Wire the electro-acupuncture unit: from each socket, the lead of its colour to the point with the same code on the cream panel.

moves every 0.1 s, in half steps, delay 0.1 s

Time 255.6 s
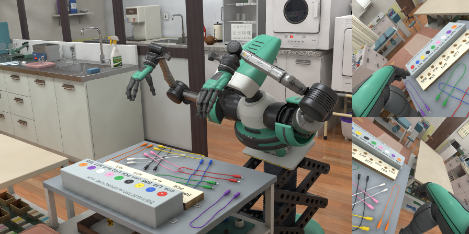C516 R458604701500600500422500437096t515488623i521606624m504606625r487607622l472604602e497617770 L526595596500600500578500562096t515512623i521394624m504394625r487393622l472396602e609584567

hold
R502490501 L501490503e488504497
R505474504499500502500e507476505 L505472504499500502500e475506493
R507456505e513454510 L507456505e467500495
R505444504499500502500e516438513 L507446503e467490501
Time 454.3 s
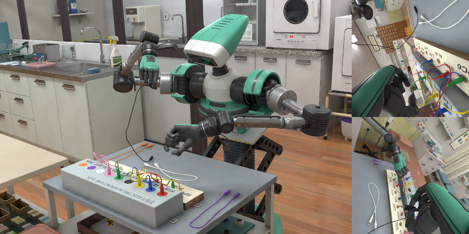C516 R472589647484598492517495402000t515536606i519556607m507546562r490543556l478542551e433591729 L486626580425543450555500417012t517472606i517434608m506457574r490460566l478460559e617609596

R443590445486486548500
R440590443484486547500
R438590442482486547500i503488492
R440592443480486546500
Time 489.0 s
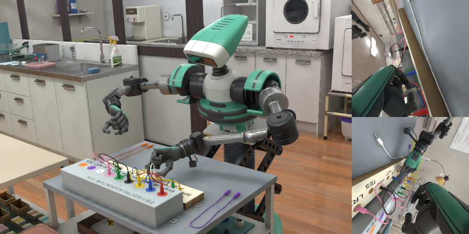C516 R430626637460543419590500455012t517527607i518566607m506543574r490540566l478539559e440606768 L471653595460539417592511462001t516465606i519444608m506455562r490457556l478459551e587613591

L486494487
L491492490
hold
L498498499
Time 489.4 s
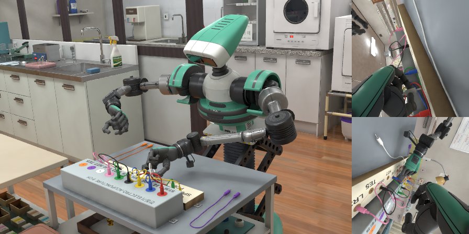C516 R430626637460543419590500455012t517527607i518566607m506543574r490540566l478539559e440606768 L468652592460539417592511462001t516465606i519444608m506455562r490457556l478459551e586613591

hold
hold
L500502500
L500504500
L500508500
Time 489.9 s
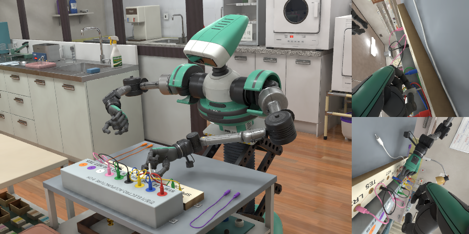C516 R430626637460543419590500455012t517527607i518566607m506543574r490540566l478539559e440606768 L468652592460539417592511462001t516465606i519444608m506455562r490457556l478459551e585613591

L502510501
L502510501
L500506500
hold
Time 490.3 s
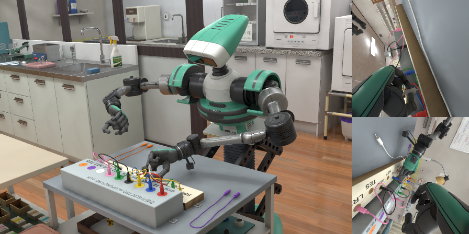C516 R430626637460543419590500455012t517527607i518566607m506543574r490540566l478539559e440606768 L468654592460539417592512462001t516465606i519444608m506455562r490457556l478459551e585614592

Li502508495
Lt502491496i502509495
Lt502489495i502510494
Lt502486493i502513492m500500501
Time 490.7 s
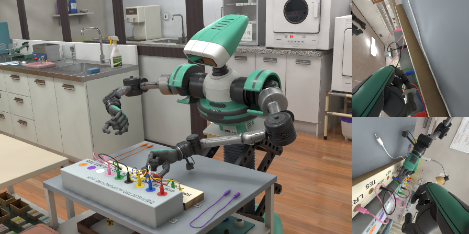C516 R430626637460543419590500455012t517527607i518566607m506543574r490540566l478539559e440606768 L468654592460539417592512462000t516465606i519444607m506455562r490457556l478459551e585614592

L503506499t504479488i504519487
L503512497t504478486i504520485
L503518497
L503524497
